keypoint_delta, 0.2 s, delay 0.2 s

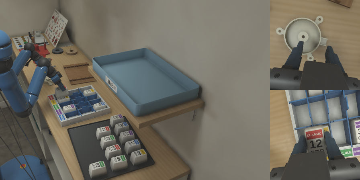R -443 1007 1566, 38 90 21, 49 -1 -87, 46. L -634 1030 1824, 34 92 20, 51 0 -86, 55. Base. Camera 1141, 3 54 84, 100 -6 0

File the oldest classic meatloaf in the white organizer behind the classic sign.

R483500534500500497496501506 L500500500
